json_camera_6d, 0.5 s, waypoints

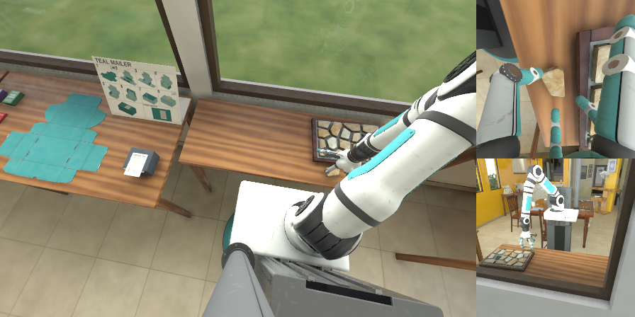R 471 50 887, 0 39 92, 94 -33 13, 77, tips 0 -46 146, 112 -37 130, 27 38 146, -27 37 146, -113 -37 129. Base. Camera 894, 0 -39 -92
{"arm": {"position": [0.471, 0.050, 0.887], "rotation": [-0.354, -0.862, 0.362, 0.935, -0.328, 0.133], "gripper": 0.077, "thumb": [0.000, -0.046, 0.146], "index": [0.112, -0.037, 0.130], "middle": [0.027, 0.038, 0.146], "ring": [-0.027, 0.037, 0.146], "little": [-0.113, -0.037, 0.129]}, "base": [0.000, 0.000, 0.000]}

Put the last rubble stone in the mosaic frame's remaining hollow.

{"arm": {"position": [0.468, 0.058, 0.895], "rotation": [-0.368, -0.855, 0.366, 0.930, -0.339, 0.144], "gripper": 0.077, "thumb": [0.000, -0.047, 0.146], "index": [0.112, -0.037, 0.130], "middle": [0.028, 0.038, 0.146], "ring": [-0.027, 0.037, 0.146], "little": [-0.113, -0.037, 0.129]}, "base": [0.000, 0.000, 0.000]}
